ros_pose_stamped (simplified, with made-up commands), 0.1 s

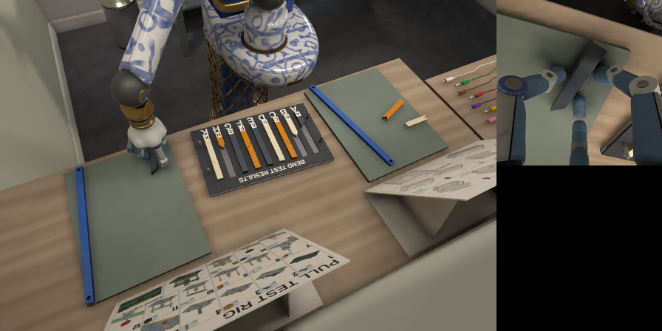R 332 -470 27, -1 -3 -100, 27 96 -3, 37, tips 0 -27 147, 23 13 146, -23 13 146. Base. Camera 839 -447 751, -44 23 -87, 43 90 3
pose: {position: {x: 0.3323, y: -0.4700, z: 0.0270}, orientation: {x: -0.139, y: -0.990, z: 0.015, w: 0.002}}
gripper: {position: 0.0370}
thumb: {thumb_x: 0.0000, thumb_y: -0.0265, thumb_z: 0.1470}
index: {index_x: 0.0229, index_y: 0.0130, index_z: 0.1463}
middle: {middle_x: -0.0231, middle_y: 0.0131, middle_z: 0.1464}
base: {forward: 0.0000, left: 0.0000, turn_left: 0.000}

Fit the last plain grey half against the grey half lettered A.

pose: {position: {x: 0.3323, y: -0.4700, z: 0.0261}, orientation: {x: -0.139, y: -0.990, z: 0.015, w: 0.002}}
gripper: {position: 0.0354}
thumb: {thumb_x: 0.0000, thumb_y: -0.0230, thumb_z: 0.1465}
index: {index_x: 0.0209, index_y: 0.0121, index_z: 0.1463}
middle: {middle_x: -0.0210, middle_y: 0.0122, middle_z: 0.1464}
base: {forward: 0.0000, left: 0.0002, turn_left: 0.000}
